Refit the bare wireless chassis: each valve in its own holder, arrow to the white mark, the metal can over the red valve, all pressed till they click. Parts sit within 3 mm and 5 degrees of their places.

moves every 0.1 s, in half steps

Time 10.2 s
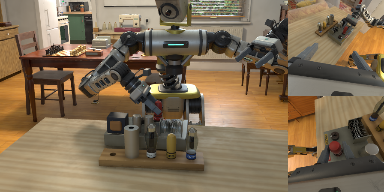C518 R517605536571569486481499402040e439598597 L598561544422556472466500594110e662576611

R497500501502500501500
R492496502
R481482505
R464464507500502500500
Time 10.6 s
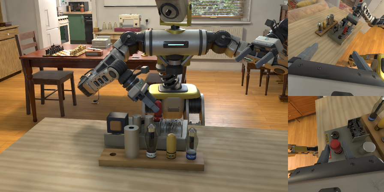C518 R514602537571569486481500402040e438596597 L598561544422556472466500594110e662576612

R452450507500506500500
R460438505500516500500
R478432499500528500500
R500430491498534499500e497480485
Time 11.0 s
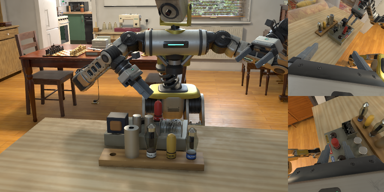C518 R507588537568569474465499406040e432590599 L598561544422556472466500594110e662576612

R517432487498534499500
R533440482498534499500
R545448477498536499503
R554458473498536499500
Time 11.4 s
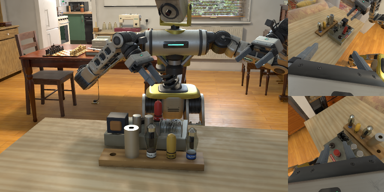C518 R515575533559568456441498419043e436586590 L598561544422556472466500594110e662576611

R558470471498534499500
R560482467499534497500
R559492465499536497504
R557502461498536499500
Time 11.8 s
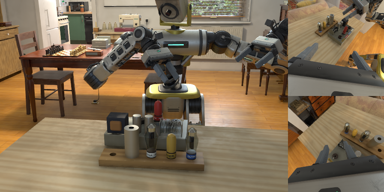C518 R528572525546567441422499437047e449582578 L598561544422556472466500594110e662576611

R553514456498536499503
R546526452498534499500
R539534451498534499500
R530542451498536499500
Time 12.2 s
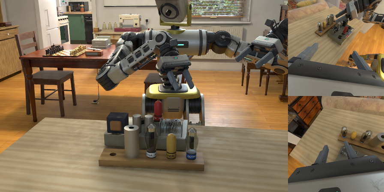C518 R537577516531566432410498457050e463581571 L598561544422556472466500594110e662576611

R521548450498536499500
R515550449498534499500e531492490
R509552448498534499500e522472485
R500552447498534499500e522470485
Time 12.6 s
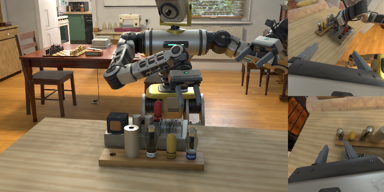C518 R541589503509565425401499487050e472579569 L598561544422556472466500594110e662576611

R497552448498534499500e529472486
R495550449498530499500e530470487
R495544451498526499500e531472490
R496534463499516497500e523478492
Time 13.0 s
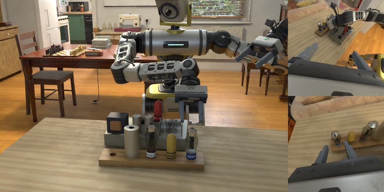C518 R540600492493564423400499508050e479573566 L598561544422556472466500594110e662576611

R498522476e507482495
R498510487e502488497
R499504497500500500500
hold
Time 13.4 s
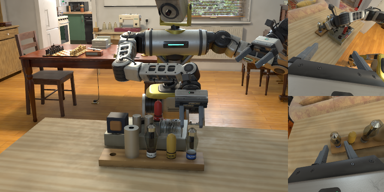C518 R540602489493564424400500510050e480571565 L598561544422556472466500594110e662576611

hold
hold
R498506492
R497512485e506492497
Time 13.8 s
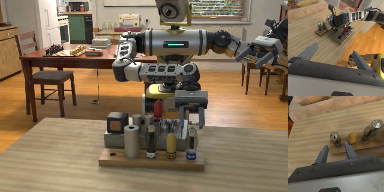C518 R540603488493564424400500509050e480571565 L598561544422556472466500594110e662576611

R498524471e512482495
R497532461e522482494
R495534460e525492496
R496528466
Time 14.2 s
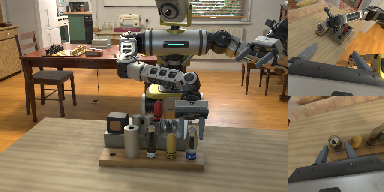C518 R539609481492564424400500510050e484568565 L598561544422556472466500594110e662576611

R498522476
R497516485
R500506491
hold
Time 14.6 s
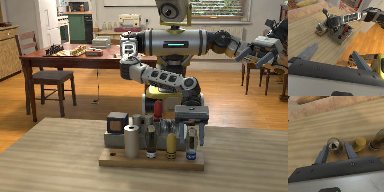C518 R539612477493564424400500509050e487569565 L598561544422556472466500594110e662576611

R500500500
R497500501500500500460
R498500499500500500460
R500500500500500500460
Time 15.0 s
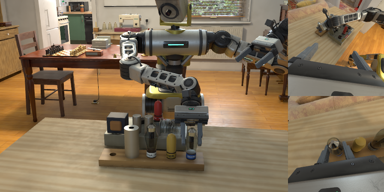C518 R538612477493564424400500509040e487569565 L598561544422556472466500594110e662576612

hold
hold
hold
R500488500
R500472500
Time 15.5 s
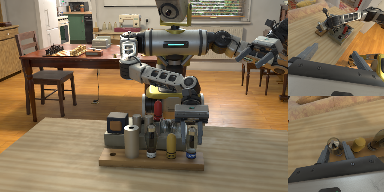C518 R538610477493564424400500509040e487569565 L598561544422556472466500594110e662576612

R499448502500498500500
R496430507500494500500
R489420519500482500500
R478422534502470501500
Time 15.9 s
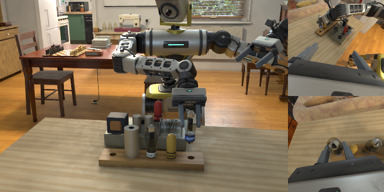C518 R537595480500564423400500499040e480562564 L598561544422556472466500594110e662576612

R469430547500466500500
R463440557500464500500
R459450564500464500500
R456460569500464500500
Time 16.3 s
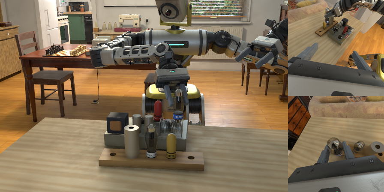C518 R530583491518564425403500476040e457557568 L598561544422556472466500594110e662576612

R452472572502464501500
R450482575503464499500
R449492577501462498500
R449498577500462500500e417498570
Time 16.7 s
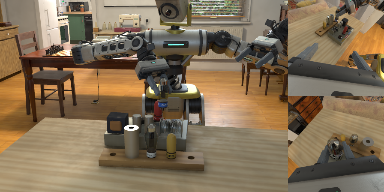C518 R517579510540564434415500447040e436557580 L598561544422556472466500594110e662576612

R450508580502464501500e422498577
R450516580502464501500
R451526578501464498500
R453532575501464498500
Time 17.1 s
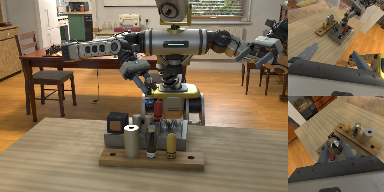C518 R506582527556564448432500427040e421558598 L598561544422556472466500594110e662576612

R457538568500468500500
R463542557500474500500
R476538535
R489530515502496501500
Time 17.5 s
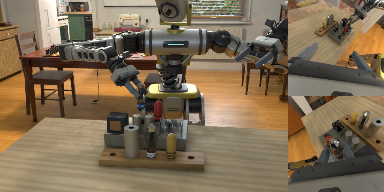C518 R499590538563564457444500417040e414559612 L598561544422556472466500594110e662576612

R497518505502498501500
hold
hold
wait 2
R500508500
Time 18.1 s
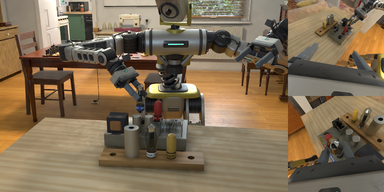C518 R499592538563565457444500417040e414560613 L598561544422556472466500594110e662576612

R500518500
R500526500
R500530500
R500530500
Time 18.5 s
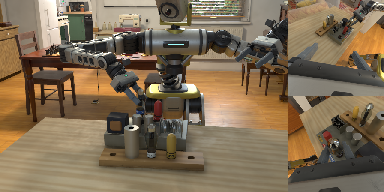C518 R499597538564564457444500417040e414561613 L598561544422556472466500594110e662576612

R499528502
R500528500
R498530499
R498530499
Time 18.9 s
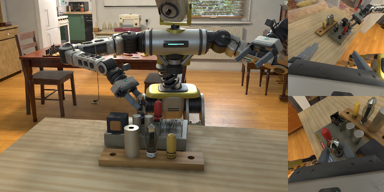C518 R499601538564563457445499417040e414563613 L598561545422556472466500594110e662576612

R498538499
R498538499
hold
R500528500
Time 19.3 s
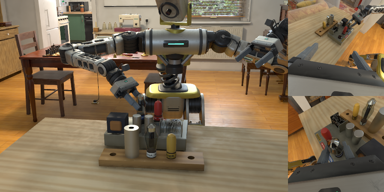C518 R499602538565562456444499417040e414563614 L598561545422556472466500594110e662576612

R500516500
R500504500
R500494500
R500492500
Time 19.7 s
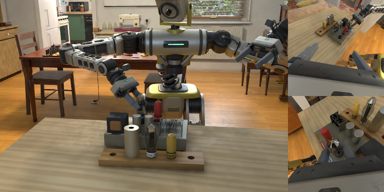C518 R499602538563564457444499417040e414563613 L598561544422556472466500594110e662576612

hold
hold
R500492500501498498511
hold
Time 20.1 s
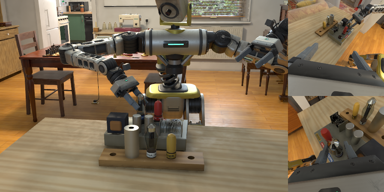C518 R499601538564564457444499417049e414563613 L598561544422556472466500594110e662576612

hold
hold
R495498504
R488488509
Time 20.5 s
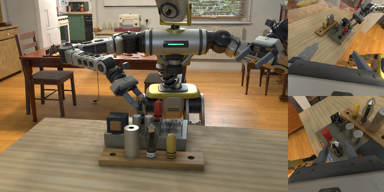C518 R498600538564564458445500417051e414562614 L598561544422556472466500594110e662576612

R473474515500502500500
R457460524500506500500
R447452516502514501500
R445452492502526501500
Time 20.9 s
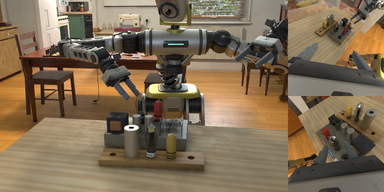C518 R488591541560564453438500422051e411558623 L598561545422556472466500594110e662576612

R456458461502532501500
R471470438503536502500
R489482422503538502495
R505490418502538501500e523504423
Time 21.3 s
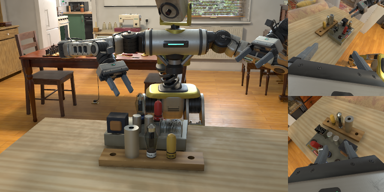C518 R483585527544566440419501442051e412558617 L598561544422556472466500594110e662576612

R518498420502536501491e531500417
R527502424502536501500
R536506428502538501489
R541508431502538501500 L500500500
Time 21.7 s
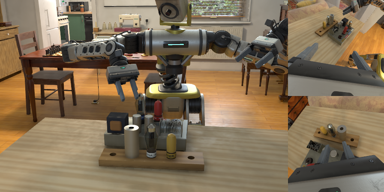C518 R490585511525568431406501466040e421558598 L598561544422556472466500594110e662576612

R546510436502538501500
R548512440502538501500
R550512445501536503500
R550514453501532503500
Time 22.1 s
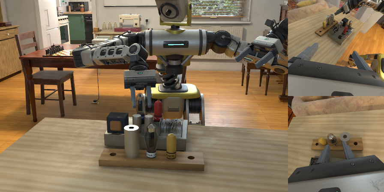C518 R501588497505569427400500494040e437560580 L598561544422556472466500594110e662576612

R544512463502524501500
R533508475502512501500
R520504486500504500500
hold
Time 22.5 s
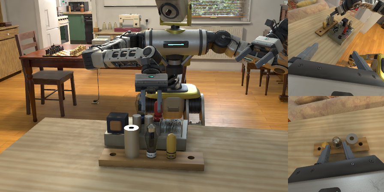C518 R507589492498569428400500503040e449560572 L598561544422556472466500594110e662576612

hold
hold
hold
hold
R499506493
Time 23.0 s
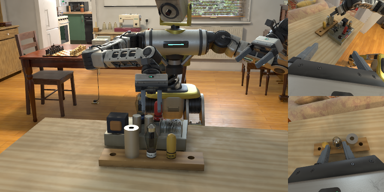C518 R507589493498569428400500502040e449560572 L598561544422556472466500594110e662576612

R500516484
R500528472e513504494
R498538462
R498536462
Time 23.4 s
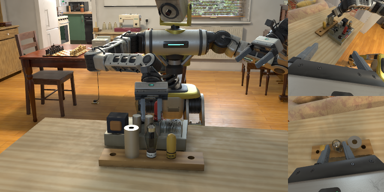C518 R506596486498569428400500502040e451562571 L598561544422556472466500594110e662576612

R499532469
R499522477
R500516484
R500508491
